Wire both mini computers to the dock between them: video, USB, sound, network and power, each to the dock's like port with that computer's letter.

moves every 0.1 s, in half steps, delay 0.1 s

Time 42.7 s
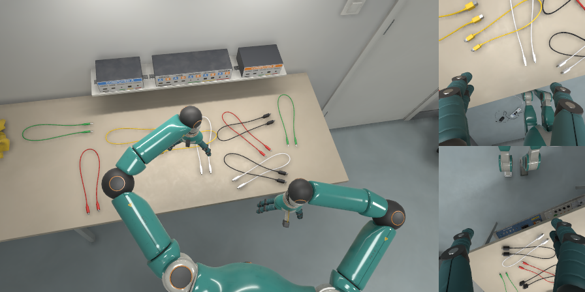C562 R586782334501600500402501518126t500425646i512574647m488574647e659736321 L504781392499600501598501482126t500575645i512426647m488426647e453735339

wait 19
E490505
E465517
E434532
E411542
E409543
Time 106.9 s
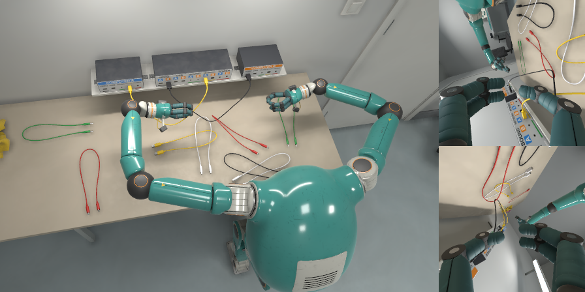C562 R586790453410529467519459411021t500480630i512518631m488519631e704765437 L507778430593533512465589529020t500519629i512482630m488482631e466763350

R516510493549458492500 L560512498526526530500
R516512493546458493500 L560516498526522530500
R516514493546456495500 L560520498530522531500
R516514491544454497500 L562524499531522529500
R516514491544452497500 L564530497531522529500
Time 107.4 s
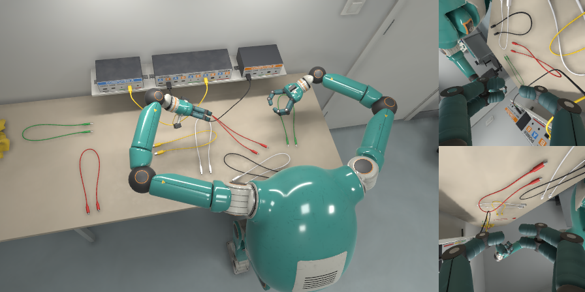C562 R590794450429552453554497416021t500480630i512518631m488519631e697762441 L524783429581558504452564559020t500519629i512482630m488482631e467764355

R518514492541452498500 L562534497531522527500
R519516490541450498500 L560536496532526525500
R519518490539450498500 L560538494530528525500
R519518490535448499500 L559540492528530522500
R519516490535446499500 L557540490524534521500
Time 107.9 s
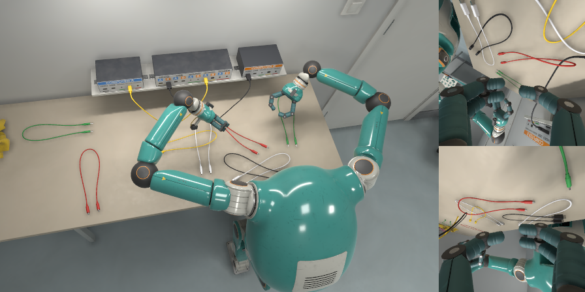C562 R596799448454572449586523454021t500480630i512518631m488519631e690760443 L540793428566575505457531585020t500519629i512482630m488482631e468768362

R521518488535446499500e480486506 L555540489522536521500
R521518488533446499500e483484505 L553538489521538519500
R519518490529444498500e478488506 L552538486519540518500
R516516491529442496500 L550538486517542518500
R516518491527444496500 L548536486513542517500
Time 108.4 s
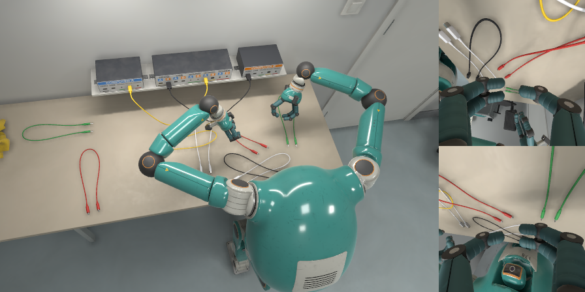C562 R602804445478586455596528506021t500480630i512518631m488519631e685757445 L554803425553585501485509598020t500519629i512482630m488482631e472774373

R516516491527444496500 L548536484510540519500
R517516489526442493500 L549536482508542520500
R517516489526442491500 L548534484506542522500
R516516491526442491500 L548534484506542522500
R516516491525444489500 L547534481503540523500
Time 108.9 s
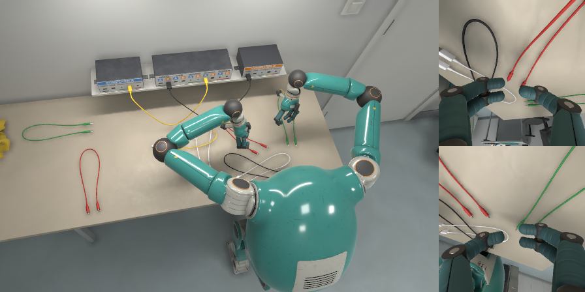C562 R607809443505597477574512566021t500480630i512518631m488519631e679755446 L568814420532594491528500596020t500519629i512482630m488482631e486782395

R514516491523450488500e481488502 L543532482501536523500
R509512494516464491500e485488501 L531522486501526516500
R505506495509478496500 L520514492500516510500
R503502496505488497500 L509508496501508506500
L502502498
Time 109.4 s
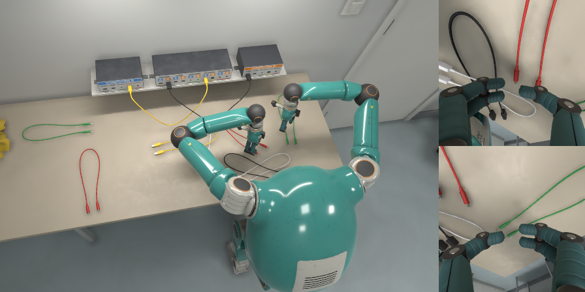C562 R610812442517598496547496588021t500480630i512518631m488519631e676753446 L576820416514598486551505586020t500519629i512482630m488482631e498783406

R500500500500500500500
hold
L500502500
L501512504502498500500
L500524508504496503500
L500536508504496503500
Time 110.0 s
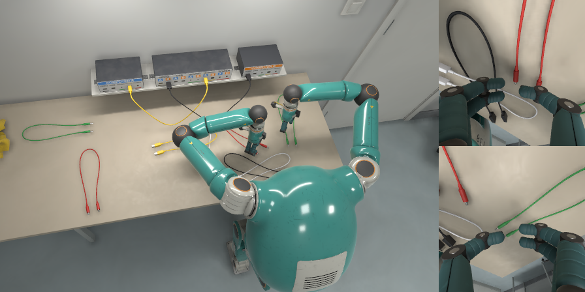C562 R611812442518598497545495589021t500480630i512518631m488519631e676753446 L576822416513598487551505586020t500519629i512482630m488482631e498784406

L498542508504496503500
L499540506
L500532502502500500500
L500522500
L500512498
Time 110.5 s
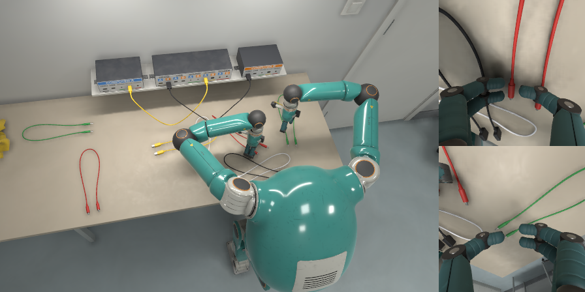C562 R611812442518598497545495589021t500480630i512518631m488519631e676753446 L576832418511599489549504587020t500519629i512482630m488482631e499789404

L500506500
hold
hold
L500500500t500495500i500504501m500505500
L500498500
Li500504501m500505500
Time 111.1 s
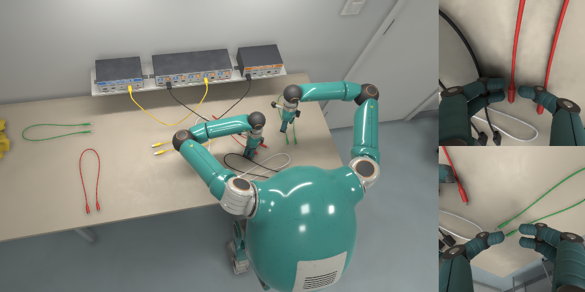C562 R611812442518598497545495589021t500480630i512518631m488519631e676753446 L576833418511599490549504587014t500516629i512484630m488485631e498789404

Lt500497500i500505500m500505500
Lt500497500i500505500m500505500
Lt500497500i500505500m500505500
Lt500501500i500505500m500500499
Lt500501500i500501500m500501500
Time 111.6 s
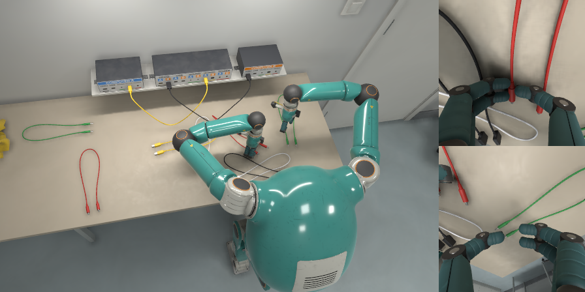C562 R611812442518598497545495589021t500480630i512518631m488519631e676753446 L576833418511599490549504587006t500513630i512490631m488490631e498789404

Lt500491494i500507496m500509495
Lt500481486i500514490m500516490
Lt500477482i500518487m500520487
Lt500477482i500518488
Lt500476481i500518488m500521486
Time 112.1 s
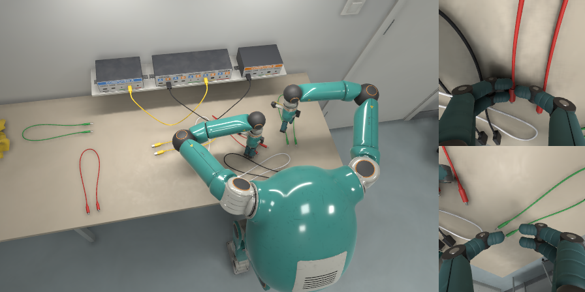C562 R611812442518598497545495589021t500480630i512518631m488519631e676753446 L576833418511599490549504587003t500512630i512493629m488490630e498789404

Lt500476479i500518487m500522485
Lt500475479i500519486m500523485
hold
hold
hold
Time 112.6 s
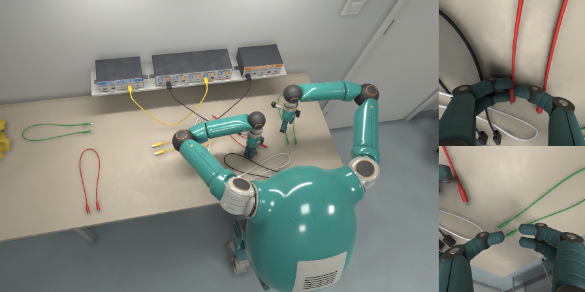C562 R611812442518598497545495589021t500480630i512518631m488519631e676753446 L576833418511599490549504587003t500511630i512493630m488490631e498789404

R493502496 L500496500
R486506491502500502500 L500488500
R473508484501498504500 L500470500
R464512476501498506500 L498456500
R457514473503498507500 L482448496
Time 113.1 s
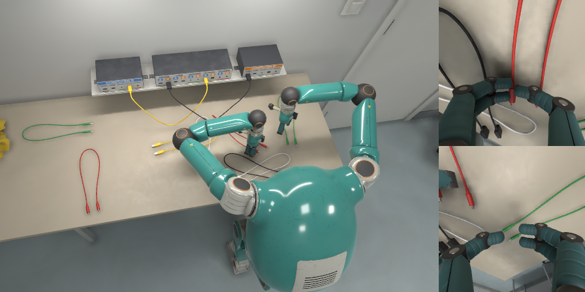C562 R606814439515599498545495589021t500480630i512518631m488519631e673754447 L576828418511599490549504587003t500511630i512493630m488491631e499788405

R455514472503498507500 L465448491
R455514470501498506500 L442454484
R455514470501498506500 L423464478
R457514473501498506500 L415472474
R460512475501498506500 L419476475
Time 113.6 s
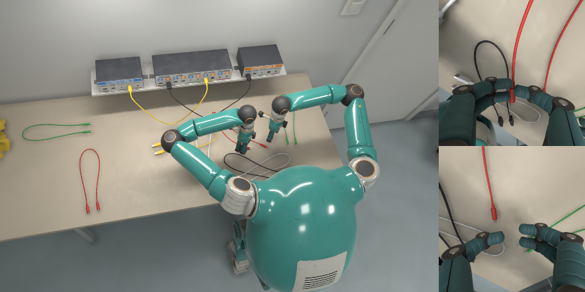C562 R593818430509600499543497590021t500480630i512518631m488519631e661758448 L559815413511599490549503587003t500511630i512493630m488491631e485777394

R471510482499500506500 L436480483e451466439
R482506488499500504500 L459488489
R491504494 L481494494
hold
hold
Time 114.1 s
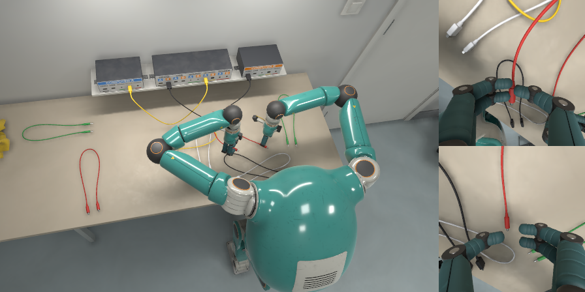C562 R588820427506600499543498590021t500480630i512518631m488519631e657759448 L549812410511599490549504587003t500511630i512493631m488491631e477772384

hold
hold
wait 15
R496510497498500498500
R495520495499502496500
R493532492499502494500
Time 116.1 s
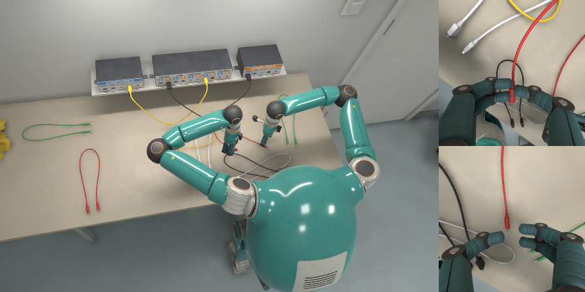C562 R588821427507600498543498590021t500480630i512518631m488519631e656760448 L549812410511599489549504587003t500511630i512493631m488491631e477772384

R491540492498502491500
R493542494497502493500e478516497
R496540497
R498532498
R500526500500500500500
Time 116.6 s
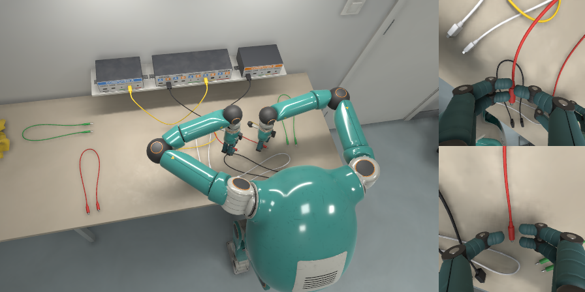C562 R586831425513599497544497590021t500480630i512518631m488519631e651764448 L549812410511599489549504587003t500511630i512493631m488491631e477772384

R500516502
R500510500
R500506500
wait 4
Rt500501501
Ri500500502
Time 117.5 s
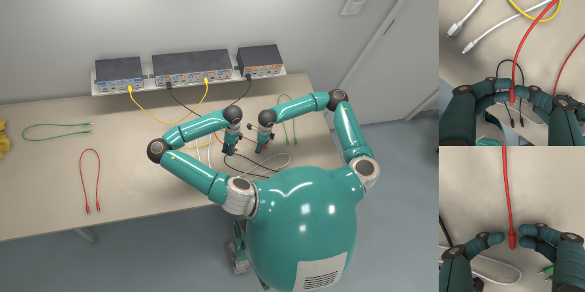C562 R586834425512599497545497589020t500481629i512518630m488519631e651767448 L549812410511599489549504587003t500511630i512493631m488491631e477772384

hold
hold
hold
Rt500499501
Rt500499500i500501502
hold
hold
hold
Rt500499501
hold
hold
Ri500502503
hold
hold
hold
Ri500503503
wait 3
Ri500502503m500499500
R500502498t500505500i500496501m500495500
R500498498
Ri500495500m500495500
Rt500503500i500494500m500495500
Rt500503500i500494500m500495500
